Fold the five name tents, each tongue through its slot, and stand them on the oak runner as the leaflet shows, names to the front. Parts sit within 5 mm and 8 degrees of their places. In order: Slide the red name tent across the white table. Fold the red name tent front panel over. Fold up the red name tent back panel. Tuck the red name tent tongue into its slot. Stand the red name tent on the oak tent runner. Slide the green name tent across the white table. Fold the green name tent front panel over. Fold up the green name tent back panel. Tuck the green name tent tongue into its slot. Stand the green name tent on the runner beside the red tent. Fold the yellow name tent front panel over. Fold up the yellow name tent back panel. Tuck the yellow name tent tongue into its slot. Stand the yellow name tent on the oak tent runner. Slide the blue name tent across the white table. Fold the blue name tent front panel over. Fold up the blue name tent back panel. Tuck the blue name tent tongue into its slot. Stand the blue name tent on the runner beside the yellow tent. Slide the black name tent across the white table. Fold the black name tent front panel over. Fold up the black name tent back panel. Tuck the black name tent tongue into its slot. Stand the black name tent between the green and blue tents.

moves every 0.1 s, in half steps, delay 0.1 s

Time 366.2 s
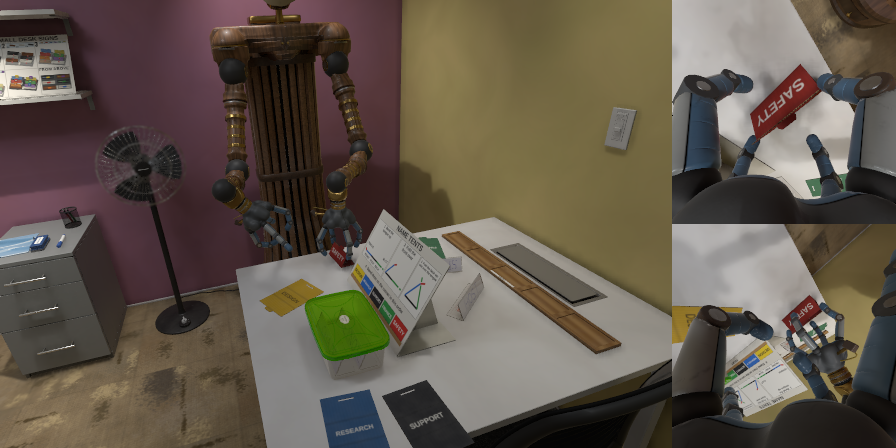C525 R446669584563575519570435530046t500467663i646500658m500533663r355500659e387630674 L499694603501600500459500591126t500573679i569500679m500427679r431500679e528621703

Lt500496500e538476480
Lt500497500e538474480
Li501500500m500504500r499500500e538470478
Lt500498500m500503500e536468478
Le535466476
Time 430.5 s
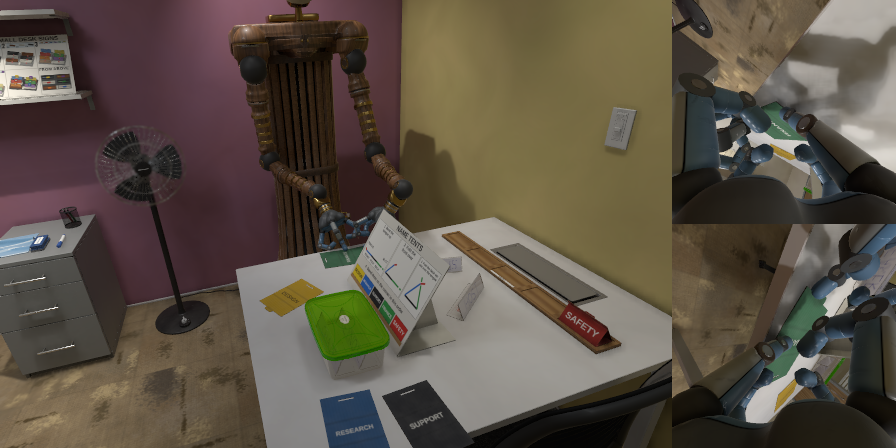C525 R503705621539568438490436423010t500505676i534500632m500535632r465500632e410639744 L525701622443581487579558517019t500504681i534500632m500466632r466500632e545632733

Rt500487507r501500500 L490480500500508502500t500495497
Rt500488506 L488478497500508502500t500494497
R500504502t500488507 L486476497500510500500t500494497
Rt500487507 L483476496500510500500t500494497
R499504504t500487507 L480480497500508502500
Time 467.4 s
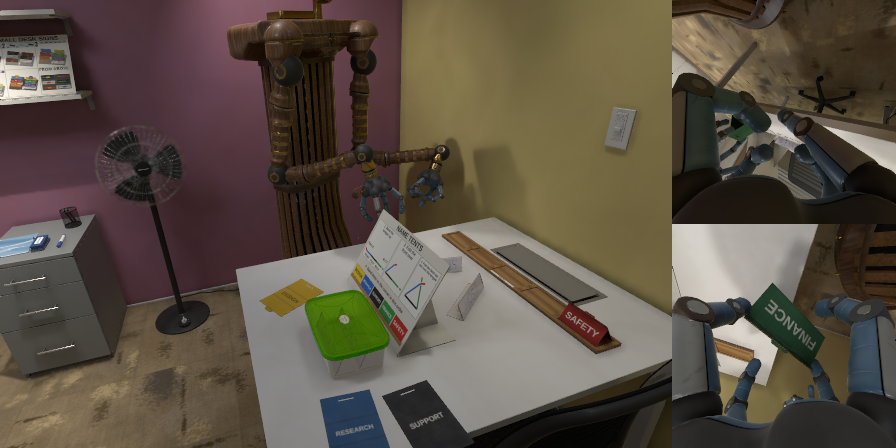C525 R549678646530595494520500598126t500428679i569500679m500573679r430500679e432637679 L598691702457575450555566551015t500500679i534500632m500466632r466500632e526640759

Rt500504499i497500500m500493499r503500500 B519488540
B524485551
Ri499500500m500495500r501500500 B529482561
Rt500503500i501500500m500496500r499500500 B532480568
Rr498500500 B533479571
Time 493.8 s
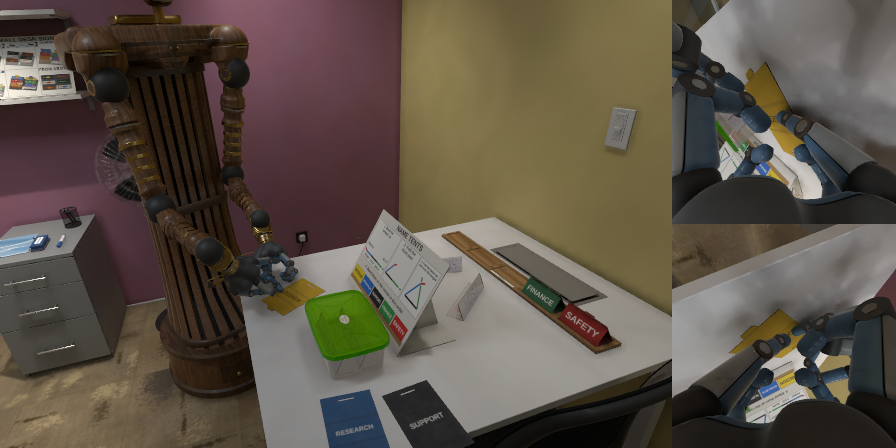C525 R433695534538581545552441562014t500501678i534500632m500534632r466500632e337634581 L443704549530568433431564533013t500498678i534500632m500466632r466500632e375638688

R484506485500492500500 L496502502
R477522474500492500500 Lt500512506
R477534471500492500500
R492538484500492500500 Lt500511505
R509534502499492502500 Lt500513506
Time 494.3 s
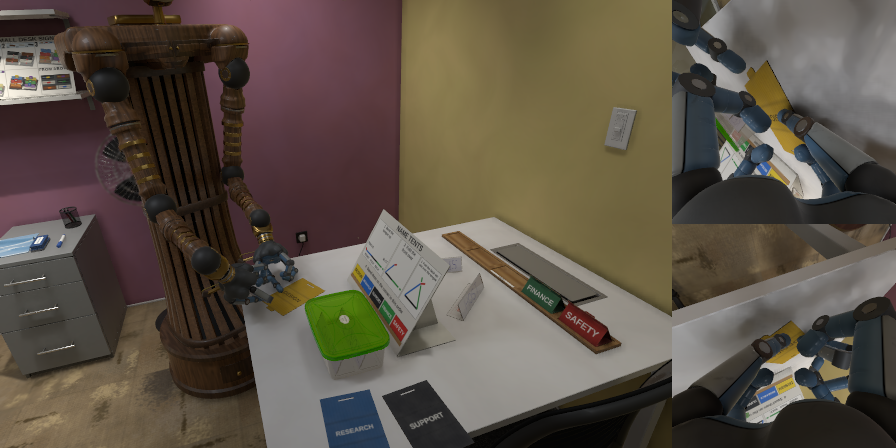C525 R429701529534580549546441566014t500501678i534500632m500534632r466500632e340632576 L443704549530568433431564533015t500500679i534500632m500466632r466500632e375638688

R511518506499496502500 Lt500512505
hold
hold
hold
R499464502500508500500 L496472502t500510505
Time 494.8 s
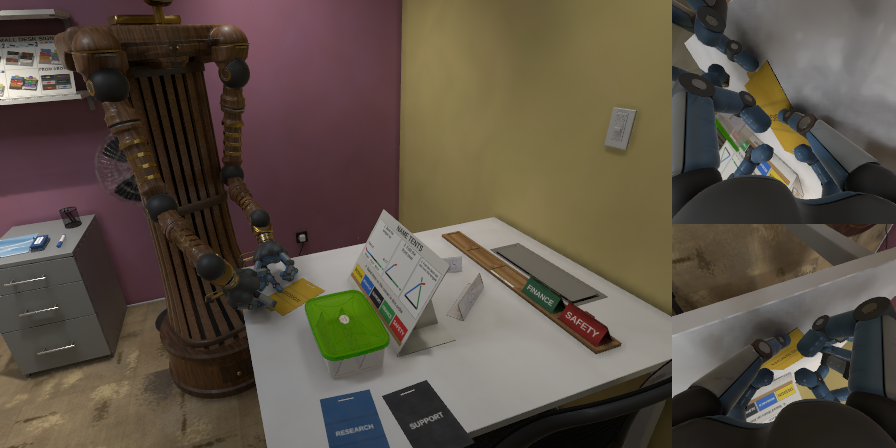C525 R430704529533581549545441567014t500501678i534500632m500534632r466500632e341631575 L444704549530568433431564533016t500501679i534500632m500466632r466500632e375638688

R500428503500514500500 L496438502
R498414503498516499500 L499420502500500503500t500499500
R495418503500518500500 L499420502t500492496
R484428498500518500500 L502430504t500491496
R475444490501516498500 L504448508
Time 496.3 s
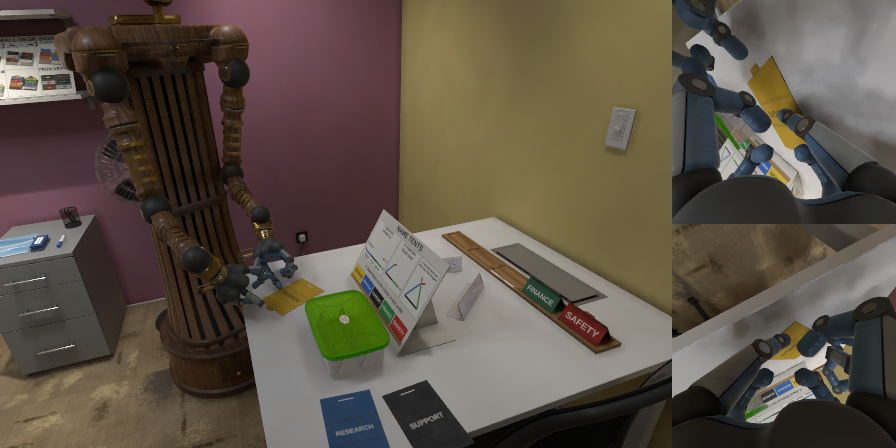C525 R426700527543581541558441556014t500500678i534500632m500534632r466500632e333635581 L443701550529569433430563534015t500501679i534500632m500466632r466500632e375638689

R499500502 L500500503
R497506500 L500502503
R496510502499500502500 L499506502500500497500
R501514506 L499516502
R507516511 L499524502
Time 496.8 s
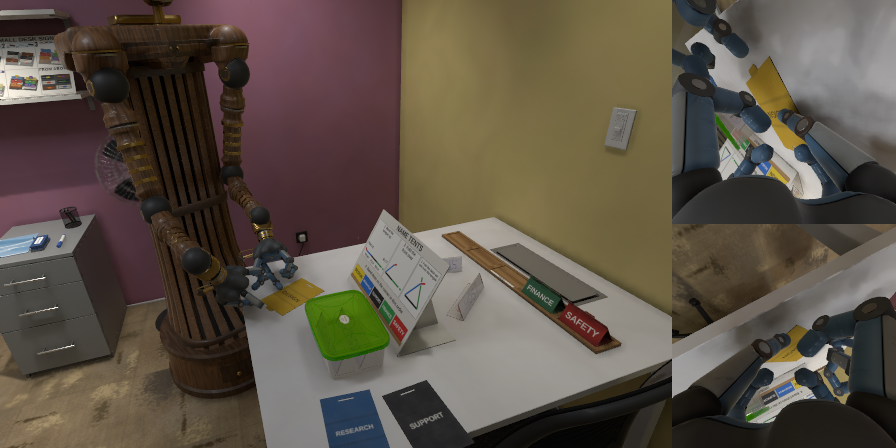C525 R426702528542581540559442556014t500500678i534500632m500534632r466500632e333635581 L443703550530568433431563534015t500500679i534500632m500466632r466500632e375638689

R509516512 L500518503
R509516512 L500510503t500502501
R510510510 Lt500504502
R511504511t500497502 Lt500506503
R512502514 Lt500507504
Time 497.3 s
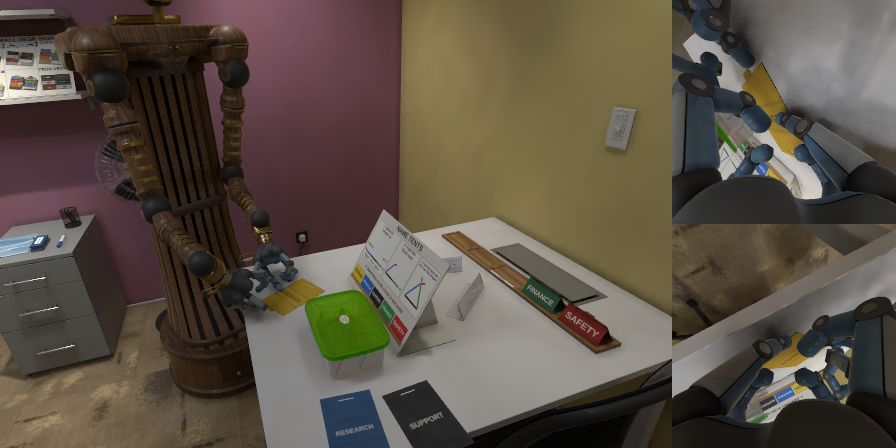C525 R428705530542581540558442556011t500504677i534500632m500534632r466500632e333635582 L443705550530568433431564534010t500495676i534500632m500466632r466500632e375638688

R512500514t500495503 L500504503t500508505
R509494512t500494503 Lt500509505
R507490511t500494503 Lt500508504
R504488508
R504488508 Lt500511505
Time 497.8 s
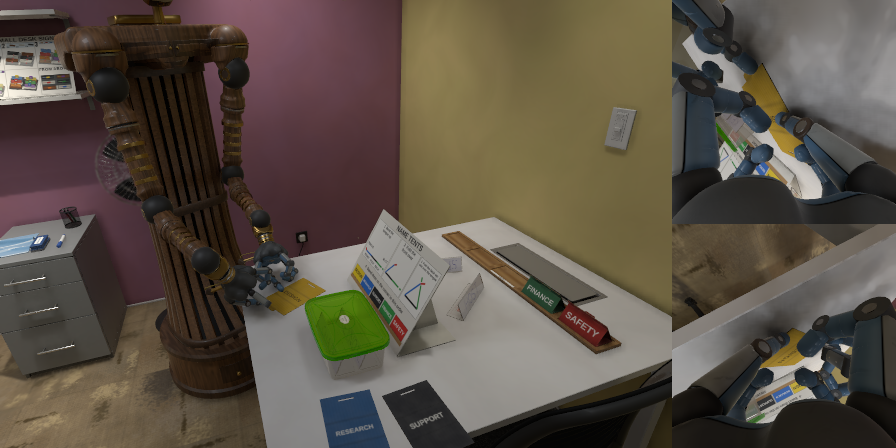C525 R430703532542581540559442557018t500497680i534500632m500534632r466500632e333635582 L443705550530568433431564534010t500495676i534500632m500466632r466500632e375638688

R502486507500496500500e512498501 Lt500513506
R503484505501492498500t500502499 Lt500513507
R505480507501492498500t500503499 Lt500513507
R507478508500492500500t500505498
R510478510500490500500t500507496 Lt500513507
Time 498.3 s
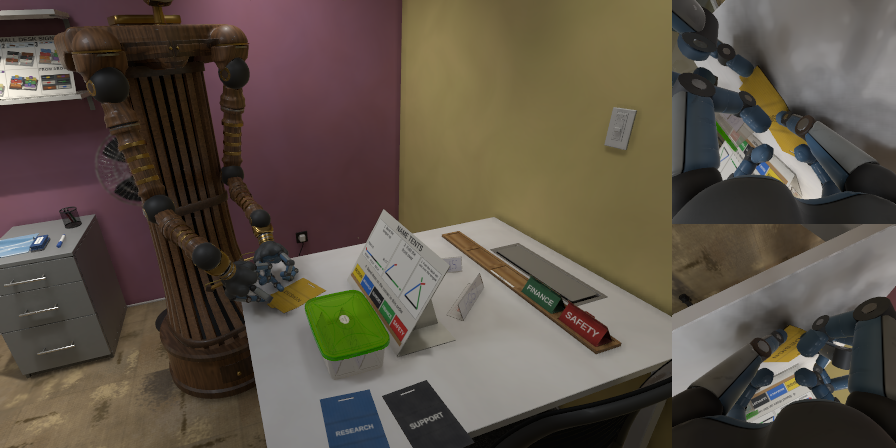C525 R431699533540581542555442560021t500493682i534500632m500534632r466500632e335635582 L444705550530568433431564534012t500497677i534500632m500466632r466500632e375638688

R511478511500490500500t500508496 L496506502
R513478513502492501500t500507496 L496504502t500515507
R511480511502492501500 L496504502t500515507
R498492499501492498500t500499500 L496504502t500515507
R484508485501492498500 L496504502
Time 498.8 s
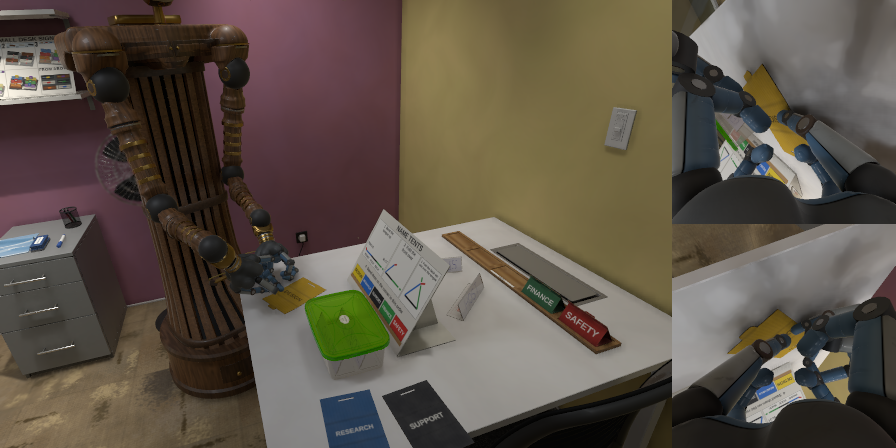C525 R433695535536581546550442564013t500501678i534500632m500534632r466500632e338634580 L444704550530568433431564533014t500499678i534500632m500466632r466500632e375638689

R475522473500492500500t500499501 L496504502t500514507
R477532471500492500500 L494504501
R493536487500492500500
R509534502499492502500
R511518506 Lt500514506
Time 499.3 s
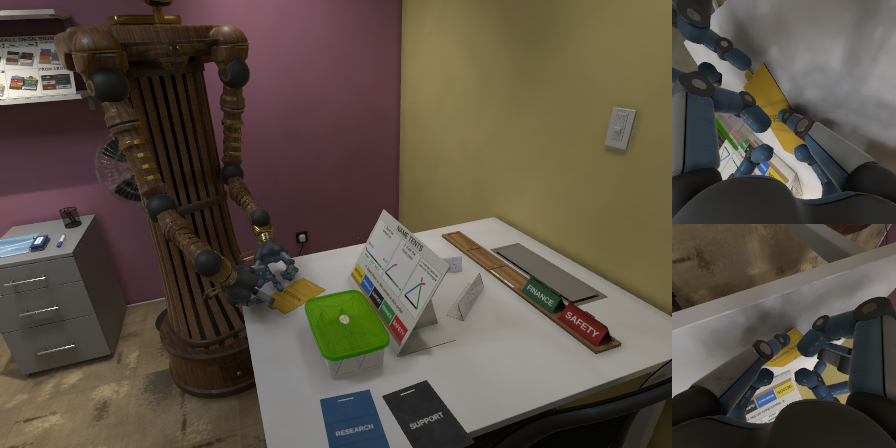C525 R430703530532581549545441567015t500500679i534500632m500534632r466500632e342631575 L444704550530568433431564533015t500500679i534500632m500466632r466500632e375638689

hold
Lt500513506
hold
R499494502 L495502503
R499464502498508499500 L496474502t500514506
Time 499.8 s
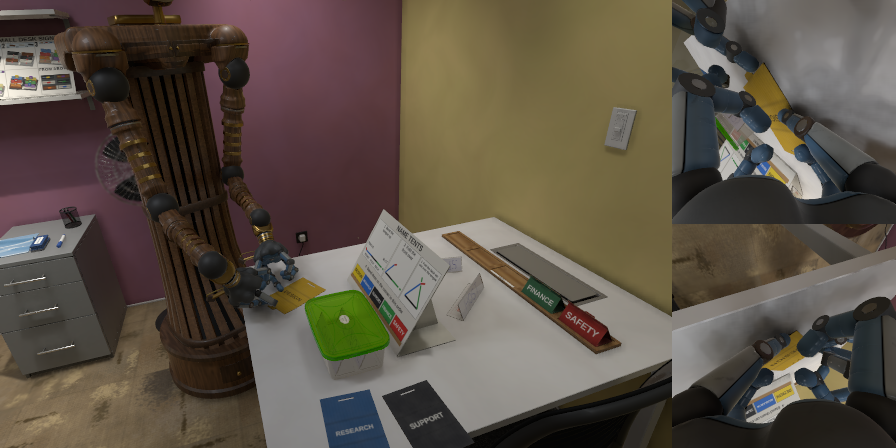C525 R430703530532581549545442568015t500500679i534500632m500534632r466500632e342631575 L444703550530568433431564533016t500501680i534500632m500466632r466500632e375638689

R499432502498514499500 L496442502502498501500t500512505
R498418503501516498500 L497422500502498501500t500502501
R496418502501516498500 L499420502502498501500t500490496
R488428493501516498500 L503430502t500488495
R478446485503516500500 L503450505t500493496
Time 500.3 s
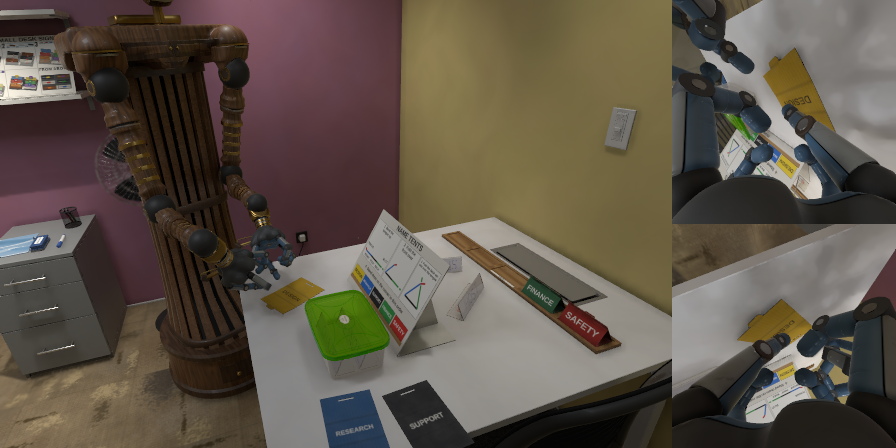C525 R429684529540581542554442561014t500500679i534500632m500534632r466500632e336634581 L443685550531569434430563533019t500504681i534500632m500466632r466500632e373638689

R481492488503510500500 L502496504t500498499
R491538495 L500540503499498502500t500499499
R497560500 L502558501
R500560500 L500558503500500500500
R500558500 L498556503
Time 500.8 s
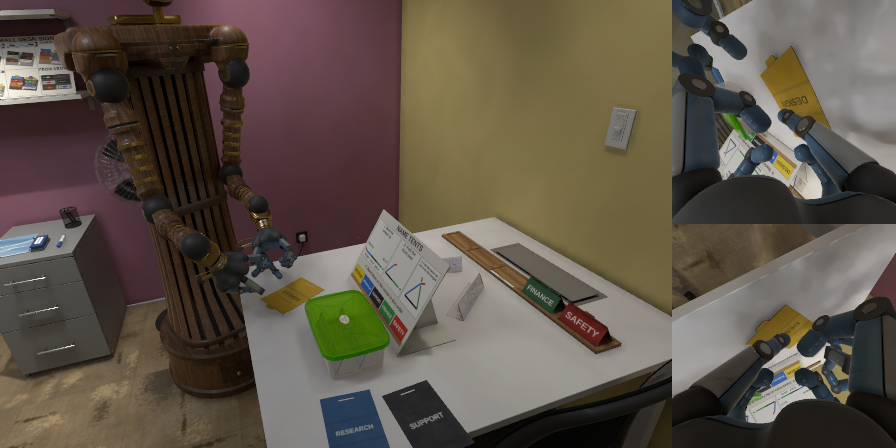C525 R427692528542581542557441557014t500500679i534500632m500534632r466500632e334635581 L444694551530569434429562533015t500500679i534500632m500466632r466500632e374638689

R499554502 L498552503
R498532503 L498532503
hold
R499498502
hold
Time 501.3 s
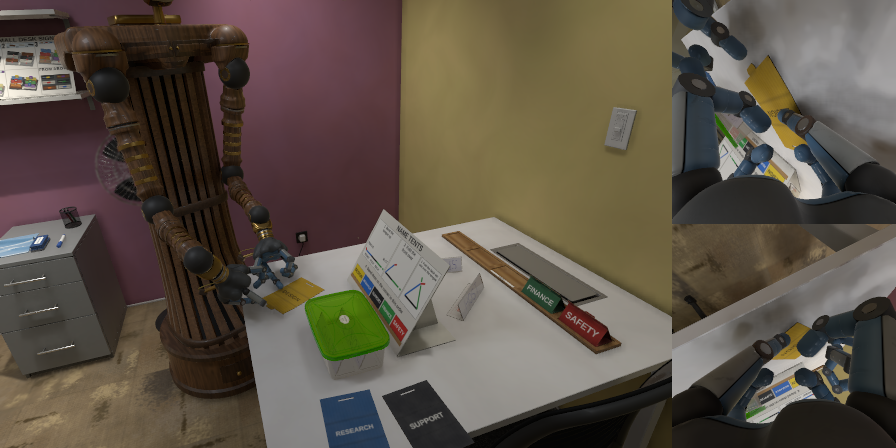C525 R427700528542581542557441558014t500500679i534500632m500534632r466500632e334635581 L444701551530569434429563533015t500500679i534500632m500466632r466500632e374638689

R499500502
R496504502 L499500502498500499500
R493510502 L496504502
R498514506 L496514502498500499500
R505514509 L499524502
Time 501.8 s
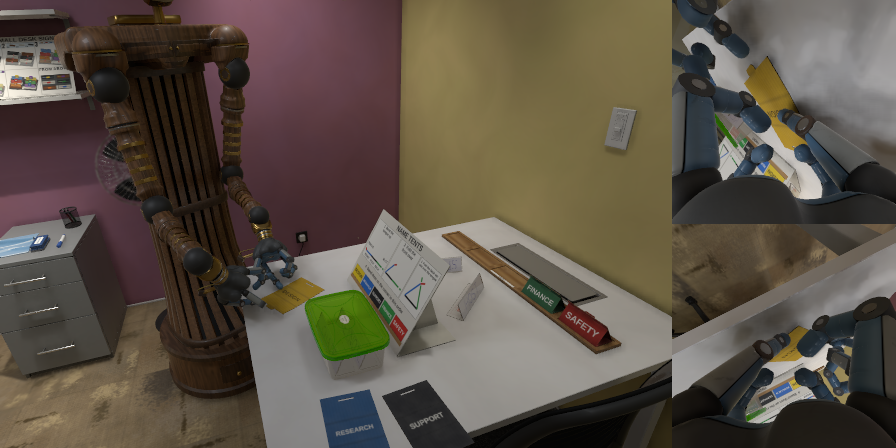C525 R426702528542581541557441558014t500500679i534500632m500534632r466500632e333635581 L443703551531568434430563532015t500500679i534500632m500466632r466500632e374638689

R509516512 L502520501
R509516512 L500510503
R509510512 Lt500505503
R510504513 Lt500506503
R512502514t500496502 Lt500507504
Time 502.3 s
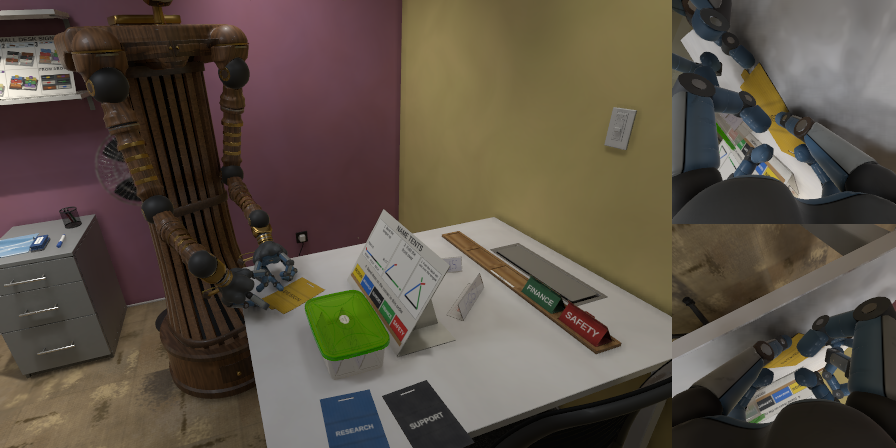C525 R429705531542581542557441558011t500503677i534500632m500534632r466500632e334635582 L443705551531568433430564532010t500495676i534500632m500466632r466500632e374638689

R512500514t500495502 Lt500508505
R509494512t500494503 Lt500509505
R505490509 Lt500508504
R504490508t500497502 Lt500512506
R504490508
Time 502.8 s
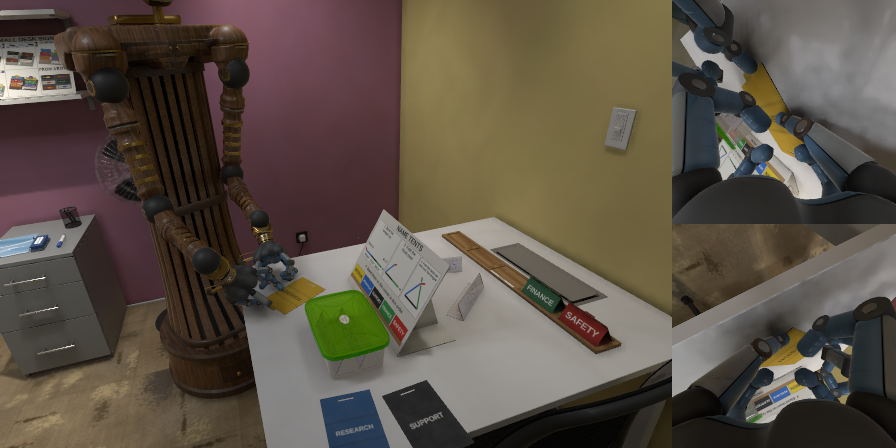C525 R431703532542581541557441558018t500497680i534500632m500534632r466500632e334635582 L443705551531568434430564532010t500495676i534500632m500466632r466500632e374638689

R504486508500496500500t500501500 Lt500513506
R504482508500494500500t500503498
R507480508502492501500t500504498 Lt500513507
R508480509502490501500t500505497 Lt500511506
R509478512500490500500t500507496 Lt500514507
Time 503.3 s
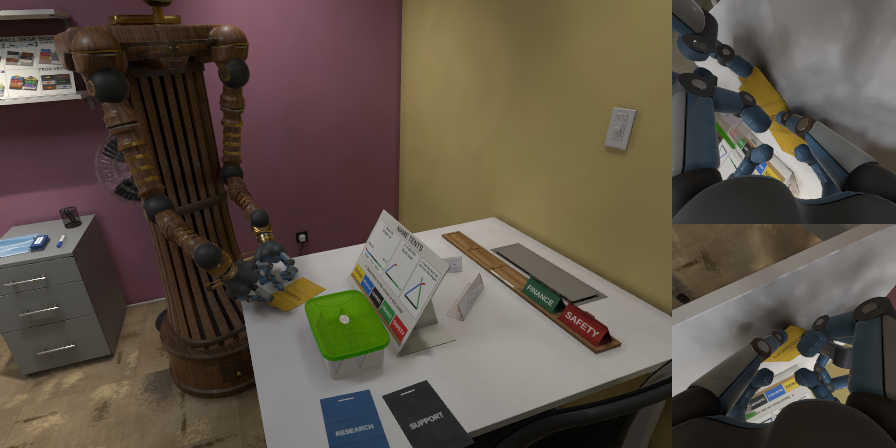C525 R432699533539581543554442561021t500494682i534500632m500534632r466500632e336634581 L444705551531568434430564532011t500497677i534500632m500466632r466500632e374638689

R510478513501492498500t500508496 L496504499t500515507
R513478516501492498500t500507496 Lt500516508
R512480514500490500500t500506497 L496504502
R500492503500490500500 L496502502t500515507
R486508486501492498500 Lt500515507
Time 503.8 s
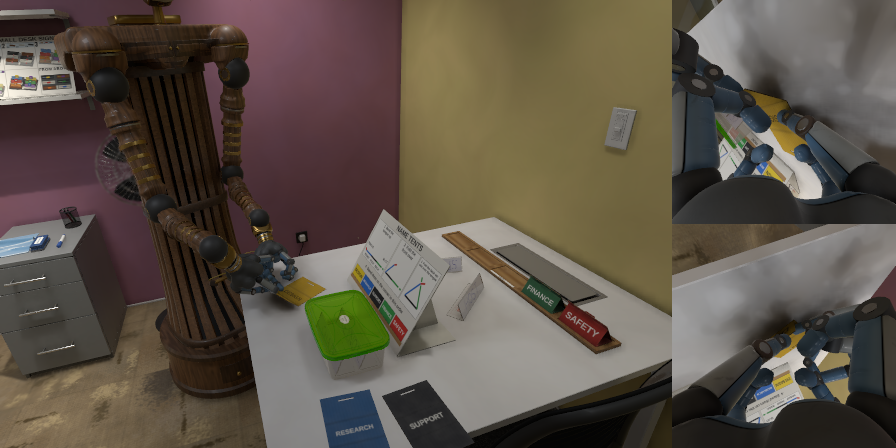C525 R433695535535581546549442565012t500502677i534500632m500534632r466500632e338633580 L444704551531568433430564532014t500500678i534500632m500466632r466500632e374638689

R477522474501492498500 L496504502
R477532471500492500500t500499500e519488482 L496504502
R494536485499492502500t500497501e522488485 Lt500513506
R510534503499492502500t500497502
R509518505 L496508502t500512506
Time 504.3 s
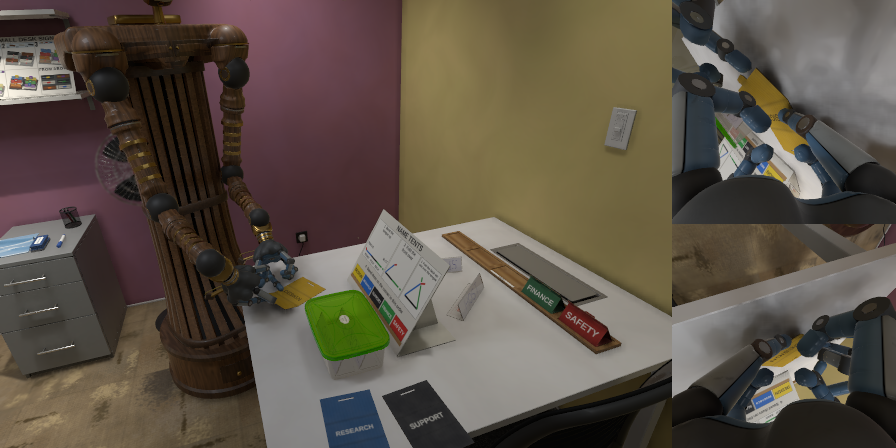C525 R431703531532581550544441568014t500501678i534500632m500534632r466500632e342631575 L444704551532568433430564532016t500501679i534500632m500466632r466500632e374638689

R502504504
hold
Lt500514506
R502498501 L496506502
R509498507500496500500 Lt500514506
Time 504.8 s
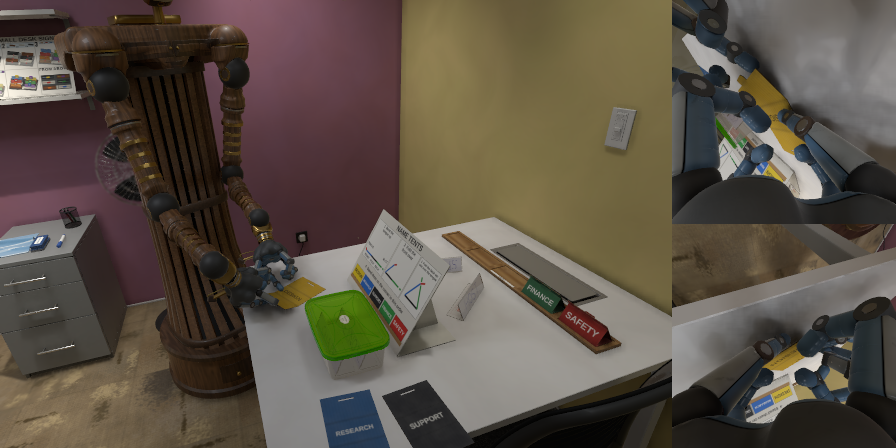C525 R431704531531581549544442568014t500500679i534500632m500534632r466500632e343631575 L444704551532567433430564532015t500501679i534500632m500466632r466500632e374638689

R519492512500492500500 Lt500513506
R528476507500492500500
R533462500500494500500 Lt500512506
R537460501500496500500
R542464505
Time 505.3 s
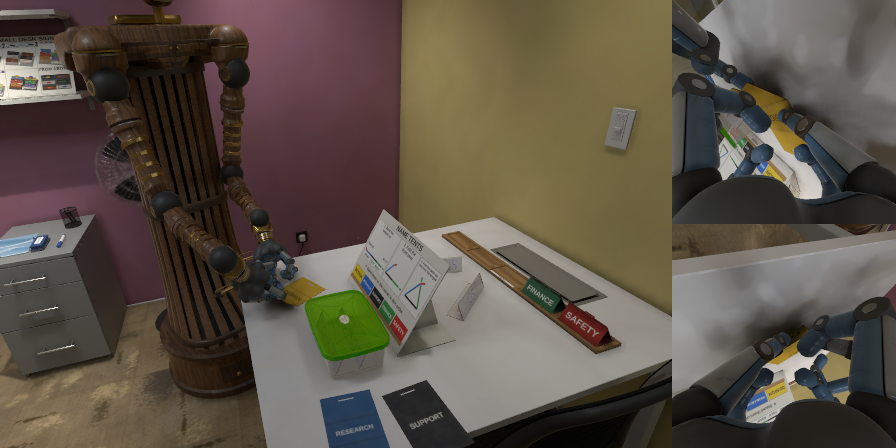C525 R439697532528581551539442571015t500499679i534500632m500534632r466500632e349628572 L444704551532568433430564532015t500500679i534500632m500466632r466500632e374638689

R544470512
R543476516
R539486518
R536494519
R528500519t500501499
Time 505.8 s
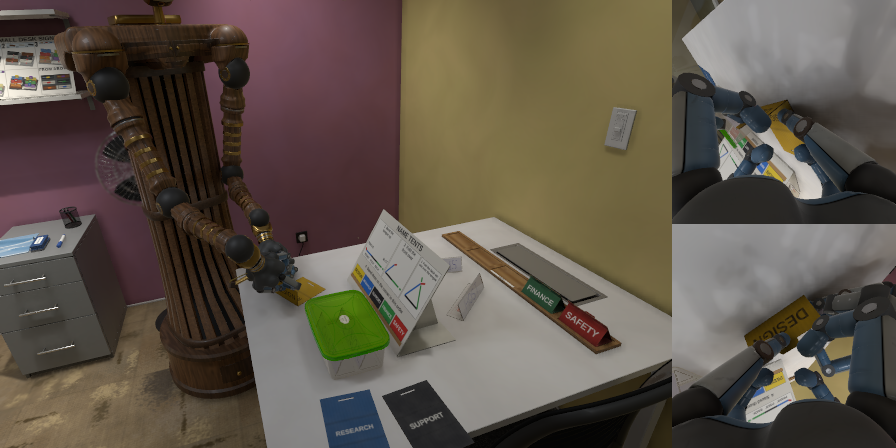C525 R451693536528581551539442571015t500499679i534500632m500534632r466500632e355624571 L444704551532567433430564532015t500500679i534500632m500466632r466500632e374638689

R519500520 Lt500513505
R515496520
R515492520 Lt500514506
R518492519 Lt500513506
R518494519500498500500
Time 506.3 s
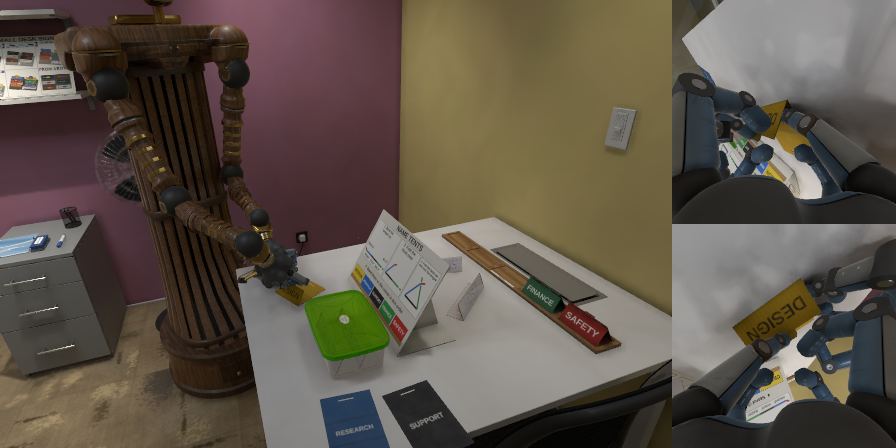C525 R456692541528581551539442571015t500500679i534500632m500534632r466500632e357624572 L444704551532568433430564532016t500501679i534500632m500466632r466500632e374638689

R516500518
R512506517 Lt500512506
R506508512
R504510508498502499500 Lt500511506
R503508505492504504500t500498501
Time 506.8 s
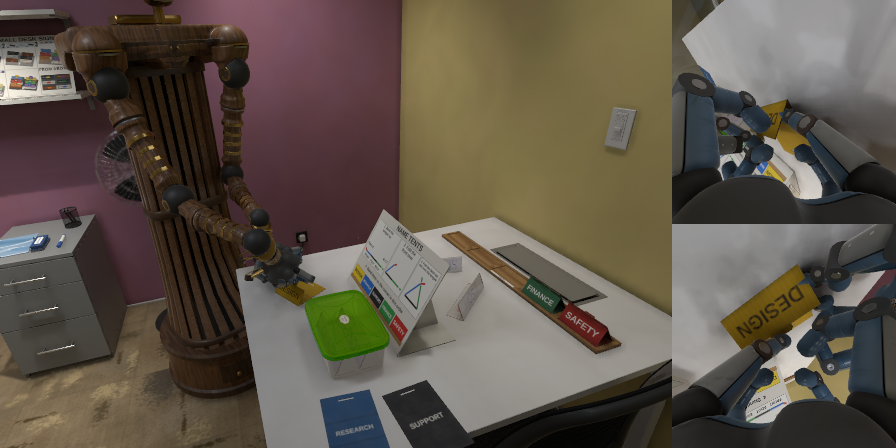C525 R459693544528581551539442571013t500502678i534500632m500534632r466500632e359623573 L444704551531568433430564532016t500501679i534500632m500466632r466500632e374638689

R502504504487506510500
R500502503484506513500t500497501 Lt500514506
R499502504484506513500
Rt500498501
R499498502t500498502 Lt500512505
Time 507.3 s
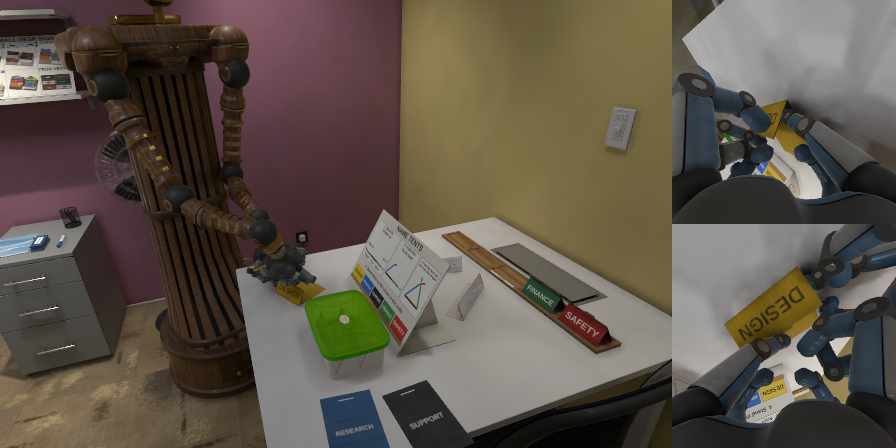C525 R460694545522589540548455575014t500501678i534500632m500534632r466500632e359624576 L444704551531567433430564532016t500501679i534500632m500466632r466500632e374638689

R498488499504498495500t500498502 L496506502
R497476498508496493500 L496504502
R487466487511496493500 L496502502t500511505
R476460476509496492500 L496502502
R458466459510496490500t500501499 L496502502t500510505
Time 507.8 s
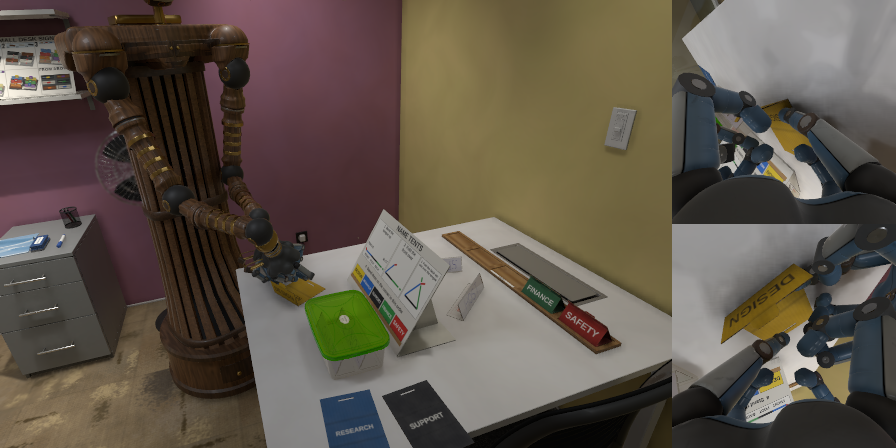C525 R457687542525585546543448574016t500499680i534500632m500534632r466500632e357625574 L444703551531568433430564532017t500503679i534500632m500466632r466500632e374638689

R450478450513494490500
R466490466
L496504502
Lt500508504
hold
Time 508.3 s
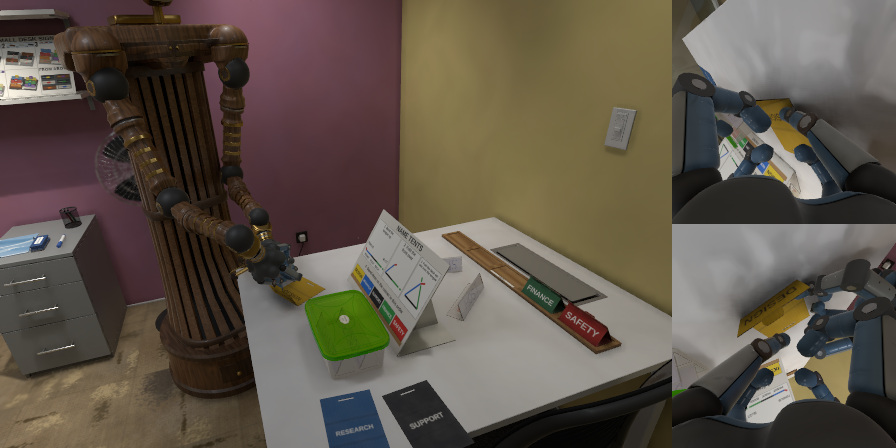C525 R450684535528581551539442571015t500500678i534500632m500534632r466500632e355625571 L443703551531568433430564532019t500504680i534500632m500466632r466500632e374638689

R496498499500504500500 L498502503t500506503
R477498487504524498500 L502496501t500505503
R456498478510546497500e445536538 L506488502t500504502
R440500486510556497500e424544555 L509482502t500502501
R436504500510556497500 L510480503500502500500t500498499
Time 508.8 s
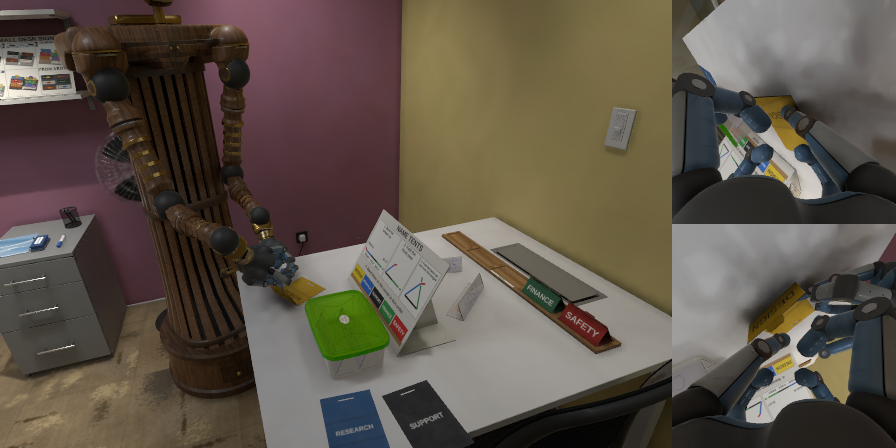C525 R442684531543578545557438554015t500500679i534500632m500534632r466500632e343632579 L445701551531568434430563532022t500507682i534500632m500466632r466500632e375638689

R440508519508552496500 L512480520502518494500t500494497
R445512531508546496500 L513482536505536491500t500494497
R454518542508544496500 L516484541504544488500
R463526553508546496500 L525492543504548488500t500498499
R470530560509548495500 L531498545504550488500
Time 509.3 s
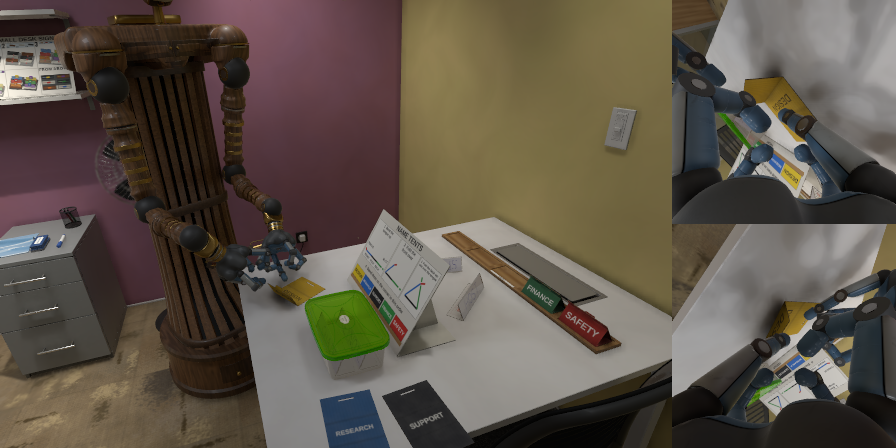C525 R429688540561575526573434519015t500500679i534500632m500534632r466500632e314640597 L449697559515568429449567554015t500501679i534500632m500466632r466500632e378638694

R482534562509552495500 L539502544506554487500
R494538556509556495500 L547504544506558487500
R512538546509556495500 L549506541506560487500
R528534535509556495500 L551506535506560487500
R537526521508554496500 L548506530507556488500
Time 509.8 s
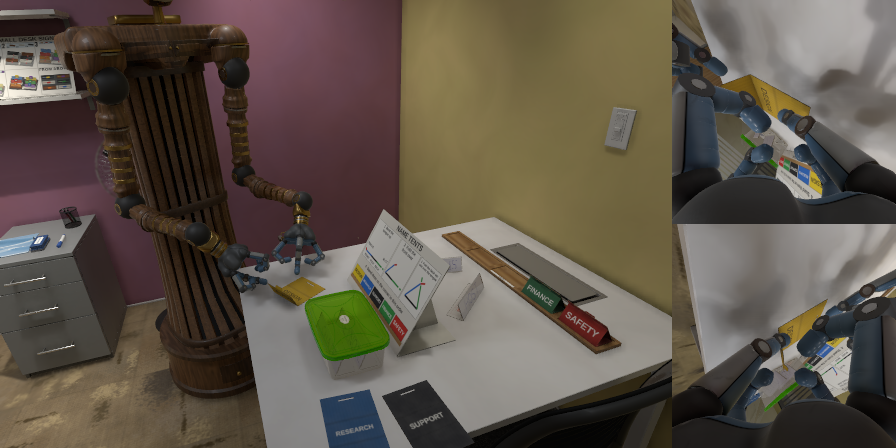C525 R431698552570571498569432475015t500500679i534500632m500534632r466500632e294639608 L460698570487571431495569572015t500500679i534500632m500466632r466500632e392640688

R540520511508552496500 L543506523507554488500
R539510503508550496500 L535506517507554488500
R535506497508550496500 L529506512507552488500
R529502492505540497500 L521504506507552485500
R521500489501520498500 L514502501507556485500
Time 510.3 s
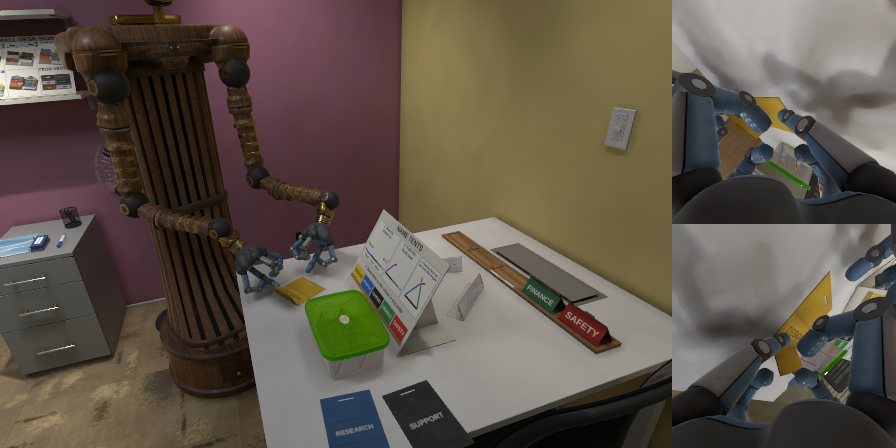C525 R441702551565571472548434442015t500500679i534500632m500534632r466500632e299640610 L469701575465577447540563567015t500500679i534500632m500466632r466500632e410639675

R512500491 L508500499507548488500
R505498494 L503500500505524494500
hold
hold
hold
